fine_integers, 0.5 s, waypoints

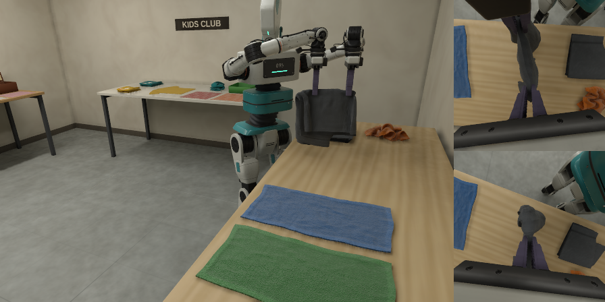R 425 10 1136, 1 0 -100, -76 65 -1, 10. L 524 124 1137, 1 0 -100, -76 65 -1, 12. Base. Camera 1590 -1036 1436, -84 41 -36, 45 89 -3
42547,990,113622,-13157,28457,-41,988,52400,12381,113661,-13161,28470,-76,1166,0,0,0

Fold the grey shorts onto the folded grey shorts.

38257,2134,114162,-15540,27297,-17,601,45939,15050,114147,-15664,27236,-38,655,0,-1,5
